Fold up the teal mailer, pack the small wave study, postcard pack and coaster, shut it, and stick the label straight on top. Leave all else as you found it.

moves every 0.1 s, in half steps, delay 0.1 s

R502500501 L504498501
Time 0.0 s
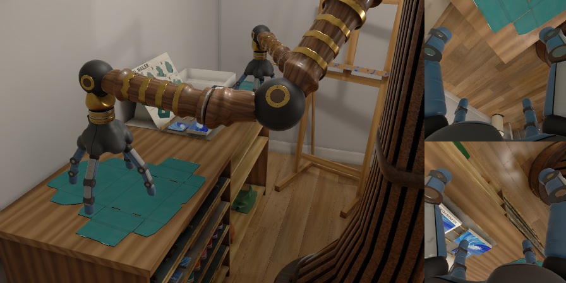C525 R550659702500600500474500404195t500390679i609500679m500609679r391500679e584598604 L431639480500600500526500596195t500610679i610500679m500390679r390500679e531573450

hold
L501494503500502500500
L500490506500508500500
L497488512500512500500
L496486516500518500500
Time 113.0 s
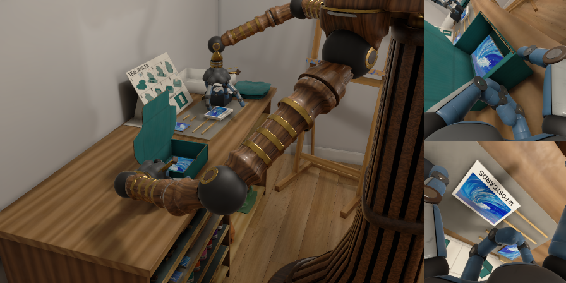C525 R503679732500600499453499412167t500385677i639500661m500572679r526500613e596562718 L458688574534540585593499463154t500567681i472500607m500393676r516500638e503621444

R503542497
R501538498
R501524498502500501500
hold
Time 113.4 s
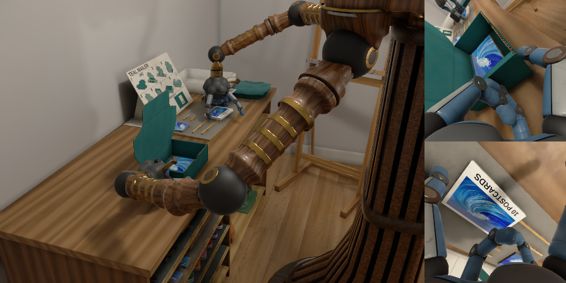C525 R503689732500600499453499412167t500385677i639500661m500572679r526500613e595570717 L458688573534540585593499463154t500567681i472500607m500393676r516500638e503621444

hold
hold
hold
R501498498
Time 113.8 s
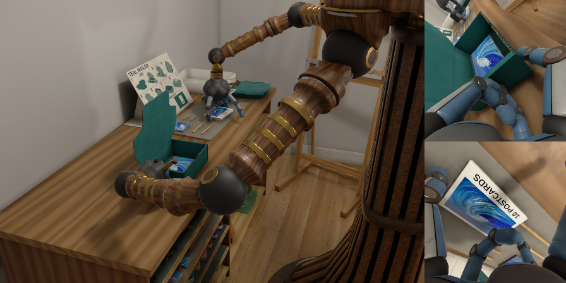C525 R503690732500600500453500412167t500385677i639500661m500572679r526500613e595570717 L458688573534540585593499463154t500567681i472500607m500393676r516500638e503621444

Rt500506502m500494501
Rm500496502
Rt500506502m500496502
Rt500505501m500495501
Rt500505501m500494501
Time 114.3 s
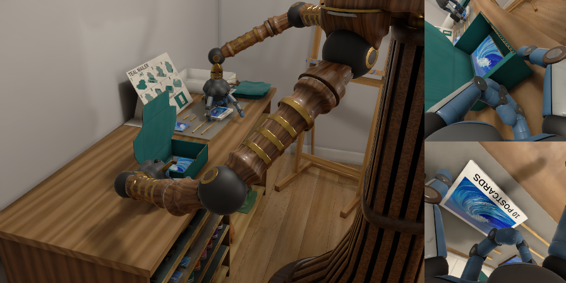C525 R503690732500600500453500412157t500392679i639500661m500568681r526500613e595571717 L458688573534540585593499463154t500567681i472500607m500393676r516500638e503621444

Rt500504500m500493500
Rt500505500m500493500
Rt500505501m500493500
Rt500507501m500493500
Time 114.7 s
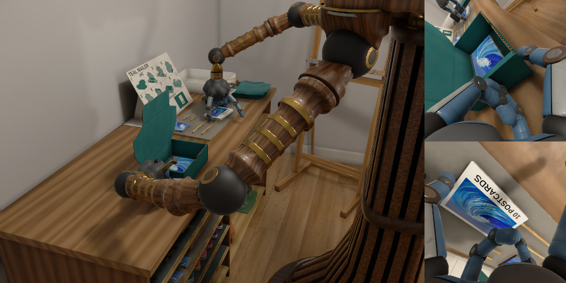C525 R503690732500600500453500412142t500398680i639500661m500560681r526500613e595571717 L458688573534540585593499463154t500567681i472500607m500393676r516500638e503621444

Rt500507501m500493500
Rt500506500m500493500
Rt500507500m500493499
Rt500508500
R501480498t500511501
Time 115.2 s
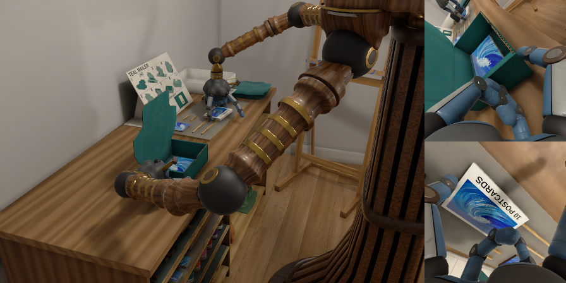C525 R503690732500600500453500412136t500402680i639500661m500558682r526500613e595570717 L458688573534540585593499463154t500567681i472500607m500393676r516500638e503621444

R501450496t500515502e497470503
R497432480t500518502e497454503
R492436450500498500500e491458501
R486452421500494500500e480464496
